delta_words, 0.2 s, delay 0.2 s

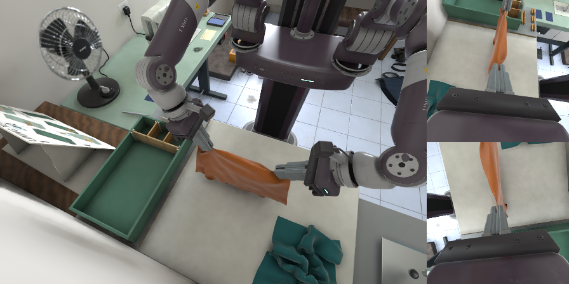R -38 471 296, 39 90 -18, -41 -1 -91, 2. L 147 468 214, -68 68 29, 40 1 91, 3. Base. Camera 657, -3 84 54, 100 4 0

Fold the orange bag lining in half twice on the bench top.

R right 28 down 71 away 66 tipaway 0 close 2 L right 29 down 71 away 66 tipaway 0 open 3
